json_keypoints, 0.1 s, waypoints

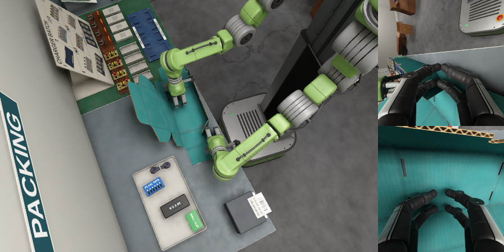R 527 -43 841, 3 20 -98, -9 98 20, 15, tips 18 -15 146, 18 16 147, -18 16 147, -18 -16 146. L 427 149 845, -10 -74 -67, -2 67 -74, 0, tips 18 6 146, 18 -7 146, -18 -16 145, -18 -1 144. Base. Camera 609 471 1886, -9 -35 -93, -96 29 -2
{"right": {"points": [522.8, -67.3, 958.0, 528.5, -60.2, 837.1, 525.3, -26.1, 844.0], "thumb": [18.4, -14.7, 145.6], "index": [18.4, 16.3, 146.9], "middle": [-18.4, 15.7, 146.7], "ring": [-18.4, -15.5, 146.2]}, "left": {"points": [438.2, 237.0, 925.0, 426.4, 155.3, 837.3, 426.7, 141.9, 852.1], "thumb": [18.4, 5.9, 146.0], "index": [18.4, -6.9, 146.0], "middle": [-18.4, -16.5, 145.2], "ring": [-18.4, -1.0, 144.4]}, "base": [0.0, 0.0, 0.000]}

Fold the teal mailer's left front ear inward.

{"right": {"points": [519.1, -69.9, 947.7, 525.5, -68.4, 825.5, 521.8, -20.8, 835.6], "thumb": [17.5, -29.3, 149.8], "index": [18.4, 16.4, 147.2], "middle": [-18.4, 15.5, 146.8], "ring": [-18.4, -16.5, 147.0]}, "left": {"points": [464.8, 182.4, 936.9, 465.9, 113.2, 838.3, 465.9, 97.9, 851.1], "thumb": [18.4, 3.6, 145.0], "index": [18.4, -2.9, 144.3], "middle": [-18.4, -16.5, 145.1], "ring": [-18.4, -1.3, 144.2]}, "base": [0.3, -0.1, 0.000]}
